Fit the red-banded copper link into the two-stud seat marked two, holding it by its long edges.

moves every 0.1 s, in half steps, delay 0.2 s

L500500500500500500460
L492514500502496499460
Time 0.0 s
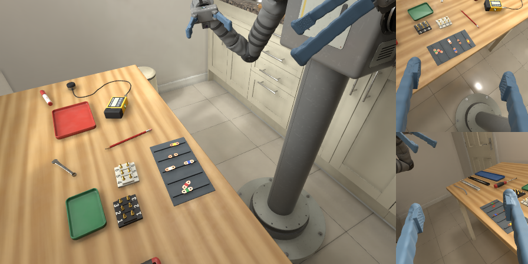C540 R507570459509507401401513492124e560623540 L545547367435573520526496596124e617559303

L477536499505488497460
L460566500510480495500
L448586501512474495500
L439602500512470493460
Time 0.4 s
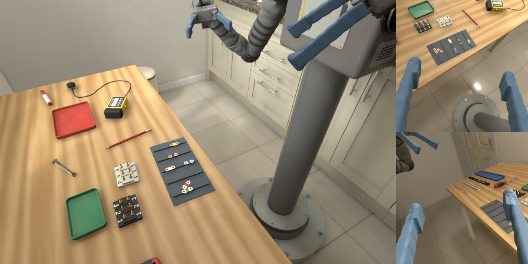C540 R507570459509507401401513492124e560623540 L543550366435573519523495597119e617560303

L435610501515466492460e482570524
L430616502515464492460e479574529
L430618502517464493460e484564526
L430618502515464492460e493540517
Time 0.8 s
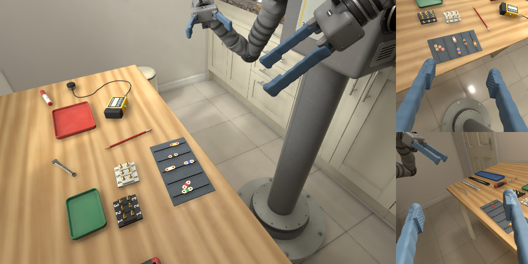C540 R507570459509507401401513492124e560623540 L533566366435575514506486599073e615569306

L431618500515464492467e495518509
L429618499515464492500e489516509
L429618499515464492500e480514511
L431618500517464493500e473516515
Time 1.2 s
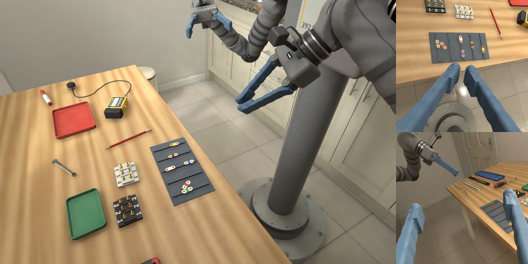C540 R507570459509507401401513492124e560623540 L521586367437577508485477596008e613578309

L431616500517464493500e468520517
L431616500517464493500e461514518
L429616499515464492500e454502515
L431614500514466494500e450492514
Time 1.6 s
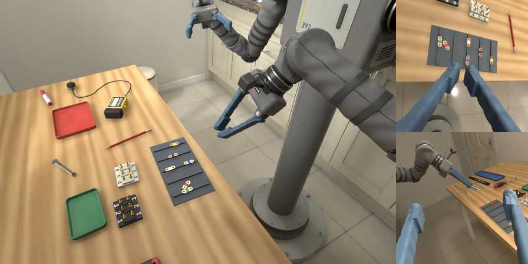C540 R507570459509507401401513492124e560623540 L510605367440580503465470589008e609580312

L435606499514468494500e449490516
L446592500512472495500e453496517
L454576501510476495500e459502519
L468552501507482496500e471504514
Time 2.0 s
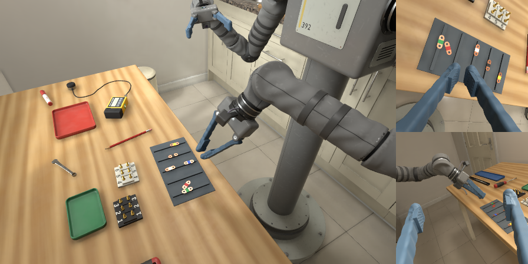C540 R507570459509507401401513492124e560623540 L499624367443582499447465577008e601580314

L482528499
L492510500502496501500
hold
hold
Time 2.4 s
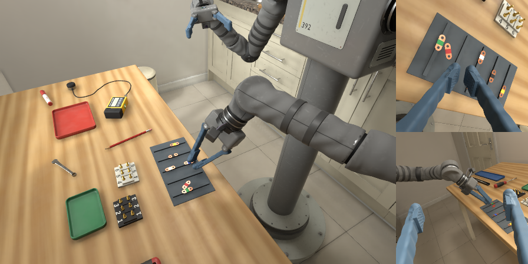C540 R507570459509507401401513492124e560623540 L494632367445584497439463570008e595581317

hold
L490518486
L478538477
L471548470
L472546475
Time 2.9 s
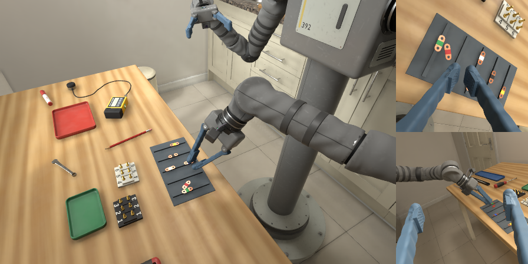C540 R507570459509507401401513492124e560623540 L493633367445583497440463570008e595581317

L482536482
L490528491
L497522497
L498518499
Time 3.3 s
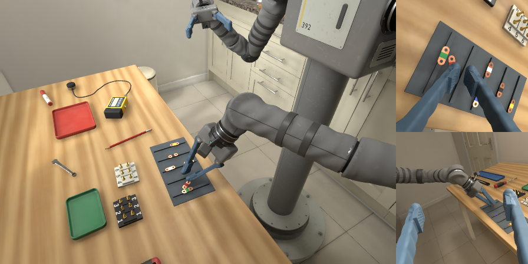C540 R507570459509507401401513492124e560623540 L489640362445583497440463570008e595584319

L496512499
L496506499500498500500
L494504498
L492504498
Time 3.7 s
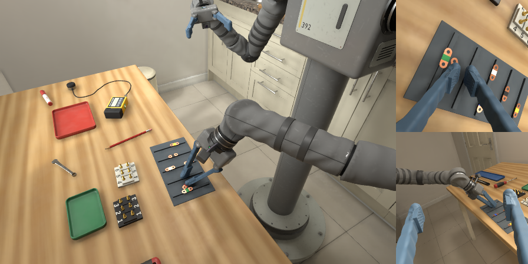C540 R507570459509507401401513492124e560623540 L488643362445583497440463570008e595586320

L492504498
L492504498
L492504498
L492504498
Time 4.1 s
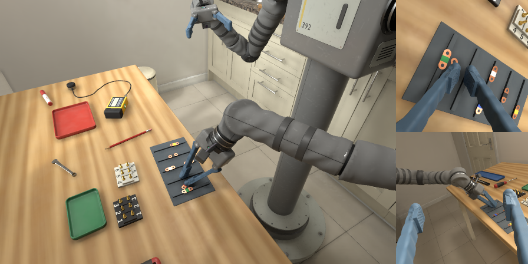C540 R507570459509507401401513492124e560623540 L488643362445583497439463570007e595586320

L492504498
L492504498
L492504498
L492504498
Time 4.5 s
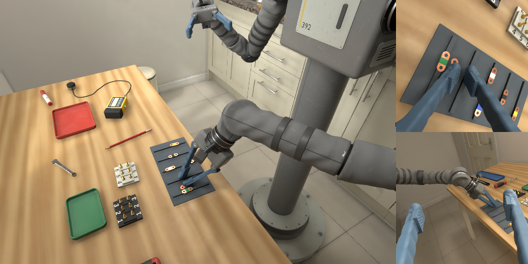C540 R507570459509507401401513492124e560623540 L487643361445583497439463570007e594586320

L492504498
hold
L496502499
L500502500
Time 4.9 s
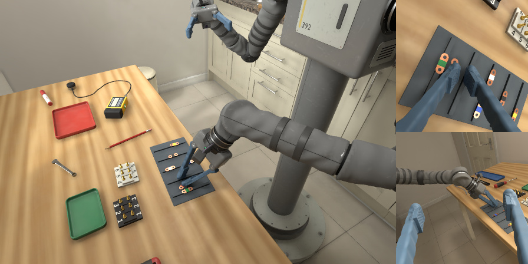C540 R507570459509507401401513492124e560623540 L486643361445584497439463570007e593586321

L502502501
L504502501
hold
L502504501
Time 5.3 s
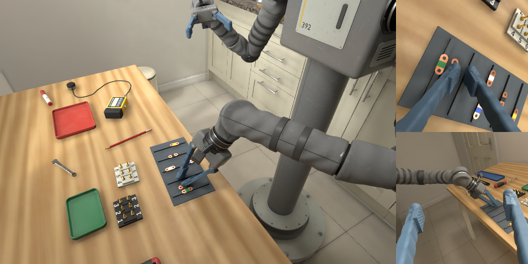C540 R507570459509507401401513492124e560623540 L486643361445583497439463570007e593586321

L499504502
L498504501
L496504501
L494504500
L492504498
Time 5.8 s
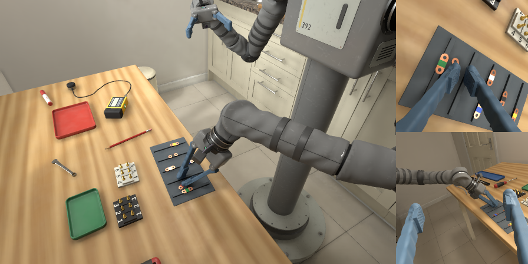C540 R507570459509507401401513492124e560623540 L486643361445583496439463570008e594586321

L490504497
L492504498
L492504500
L492504500
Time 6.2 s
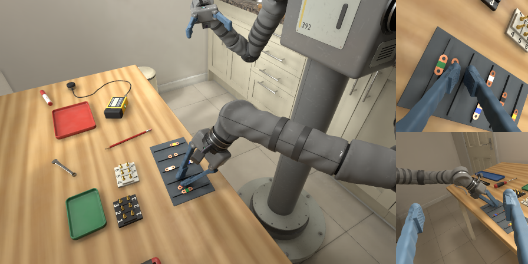C540 R507570459509507401401513492124e560623540 L485643361445583497439463570007e593586321

L492504500
L492504498
L492504498
L492504498
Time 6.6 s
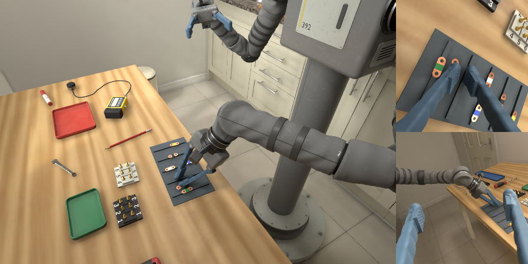C540 R507570459509507401401513492124e560623540 L484643361445583497439463570007e592586321

L492504498
hold
L494502500
L498498499
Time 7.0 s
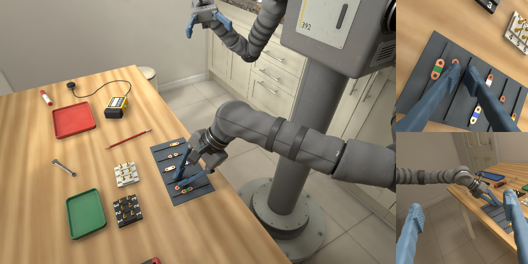C540 R507570459509507401401513492124e560623540 L483643360445584497439463570007e592586322

L500490500
L502480501
L502470501501500498500
L503472503499496489500
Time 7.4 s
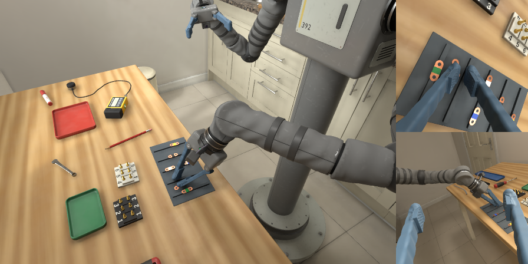C540 R507570459509507401401513492124e560623540 L483643360445584497439463570008e591586322

L504478501498492480500e456452499
L505484504498486472500e436432506
L506482502496482465500e421416512
L508480502496480459500e415412524
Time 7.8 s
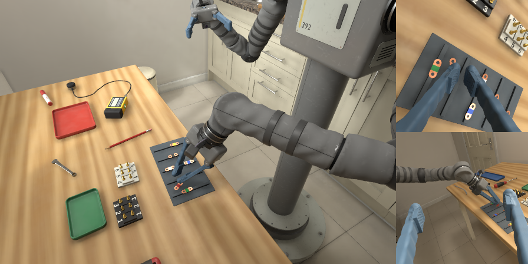C540 R507570459509507401401513492124e560623540 L483639361449586495436466569008e589582321

L508478502496480457500e414420535
L508478502496480459500
L508480502496482463500
L506484502497484470500
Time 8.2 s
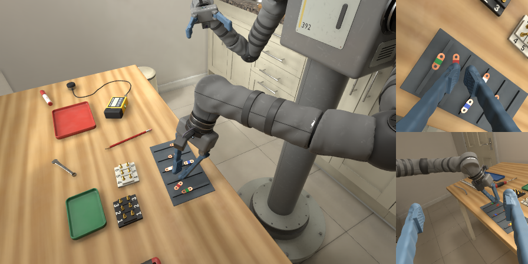C540 R507570459509507401401513492124e560623540 L484636361468594489424481562008e576569324

L504488501499488477500
L504492501498492485500
hold
hold
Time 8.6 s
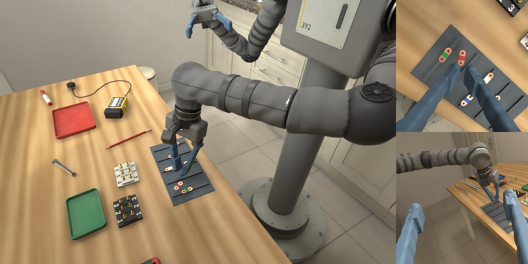C540 R507570459509507401401513492124e560623540 L485633361487598486416497555008e566561330

hold
L491516489500502500500
L482534478502504501500
L476548468502504499500
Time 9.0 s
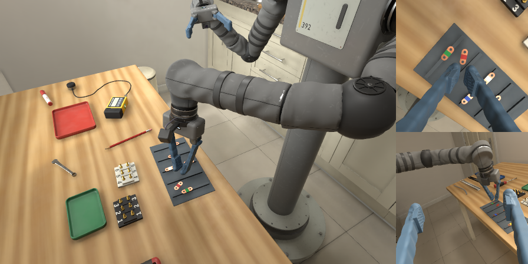C540 R507570459509507401401513492124e560623540 L486633361491598485415500553008e565560332

L478550468502504499500
L484542478
L491534489
L497522495
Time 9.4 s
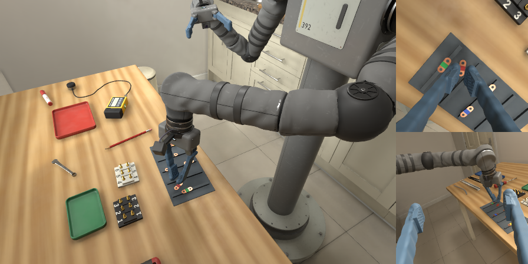C540 R507570459509507401401513492124e560623540 L482639357491599486416500555008e564563333

hold
hold
hold
L500506500
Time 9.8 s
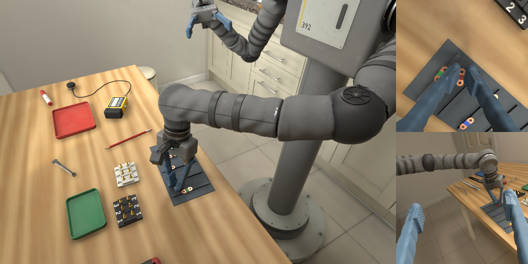C540 R507570459509507401401513492124e560623540 L481643356491599487417500555008e564566334

L500512500
L500514500
L500512500
L499508502
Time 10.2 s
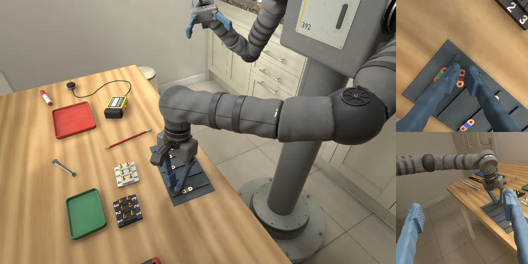C540 R507570459509507401401513492124e560623540 L481644356491599487417500555008e564566334

L499506502500502500500
hold
L500506500
hold
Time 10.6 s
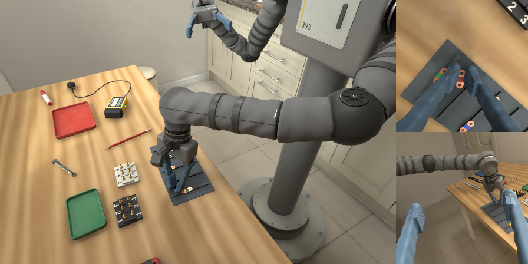C540 R507570459509507401401513492124e560623540 L481645356491599486417500556008e564567335

L500506500500500500500
L500506500500500500503
L500506500500500500497
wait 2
L502506501500500500505
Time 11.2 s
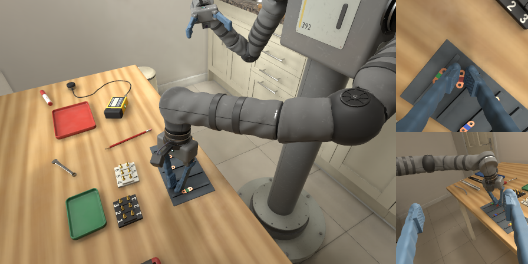C540 R507570459509507401401513492124e560623540 L481645356491599487417500556007e564567335

hold
L502504501500500500508
hold
hold
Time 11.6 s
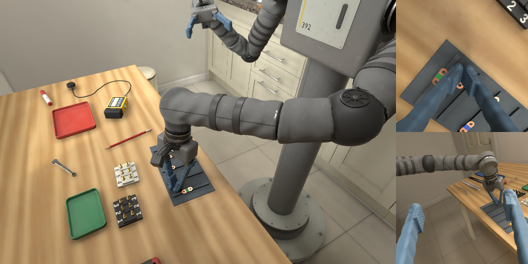C540 R507570459509507401401513492124e560623540 L481645356490599487417500556000e564567335

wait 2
L499490502500508500500
L496480505500520500500
L487480521500558500500
L479490535500588500500
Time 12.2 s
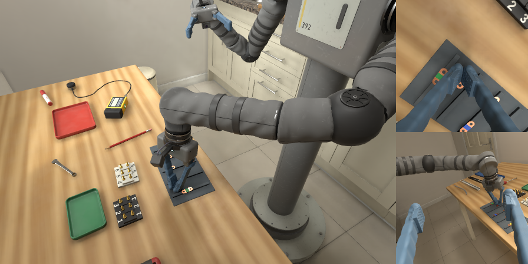C540 R507570459509507401401513492124e560623540 L481645356491599487418500557000e564567335

L481500534500578500500
L487504521500548500500
L496504507
hold
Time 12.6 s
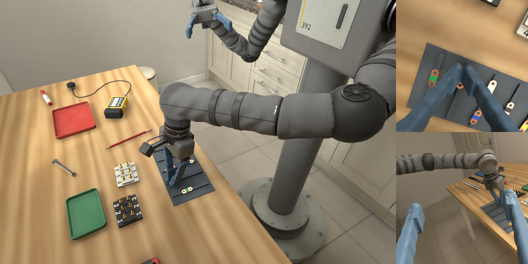C540 R507570459509507401401513492124e560623540 L479643360487599491444500583000e563565334

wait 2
L500500500500500500512
L500498500499500502500
L500496500492500512500
L501494498486500525500
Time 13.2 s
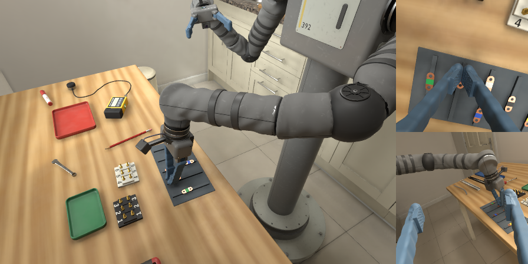C540 R507570459509507401401513492124e560623540 L478644361486599492451500587000e563565335

L502494499479500535500
L502494501478500539500
L501492502477500541500e528496471
L499492502479500542500e518482476
